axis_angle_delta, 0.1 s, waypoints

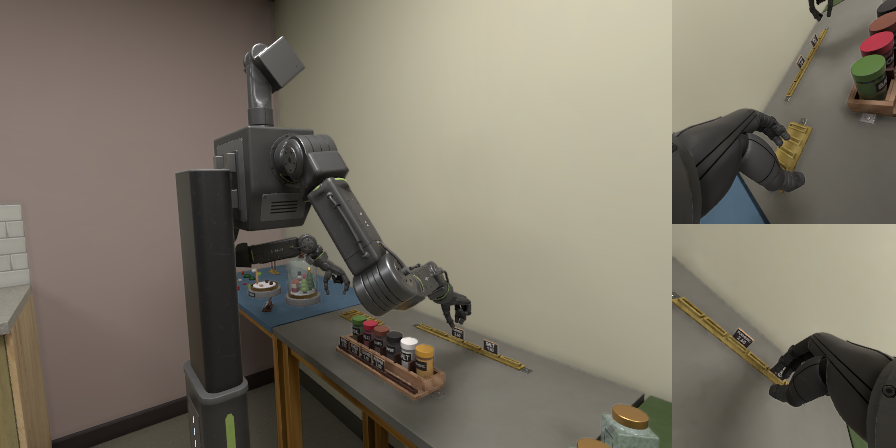R 504 -247 937, 20 0 -98, 98 0 20, 16, tips 12 25 105, 20 53 106, 5 54 105, -8 34 55, -18 32 50. L 373 167 957, 0 0 -100, -87 50 0, 45, tips 13 -10 105, 20 -68 105, 6 -68 106, -9 -34 55, -18 -33 50. Base. Camera -328 -899 1341, 55 83 -11, 83 -56 -3

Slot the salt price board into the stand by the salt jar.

right position: 6.9 -3.6 -2.3; rotation: -0.15 -0.63 -0.76 0.9; thumb: 0.0 0.0 0.0; middle: 0.0 0.0 0.0; ring: 0.0 0.0 0.0; little: 0.0 0.0 0.0
left position: -0.1 0.0 0.0; gripper: 4.6; thumb: 0.0 0.0 0.0; index: 0.0 0.1 0.0; ring: 0.0 0.0 0.0; little: 0.0 0.0 0.0
base: 0.0 0.0 0.0
